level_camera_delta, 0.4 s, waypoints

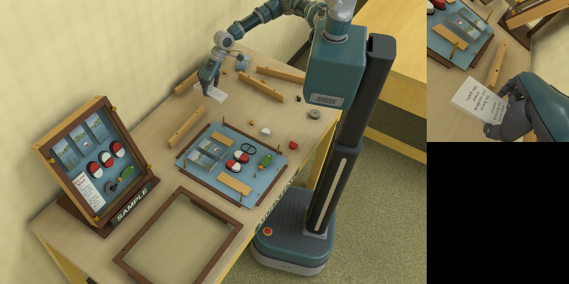R -13 1248 1315, -1 100 1, -63 0 -78, 32, tips 15 13 124, 14 78 125, 6 44 66, -10 41 58, -21 40 53. Base. Camera 1326, 0 77 63, 100 0 0

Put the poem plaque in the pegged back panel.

R520466401500499500485t501518497i503482497m500501496r500500499l500501499 B500500500
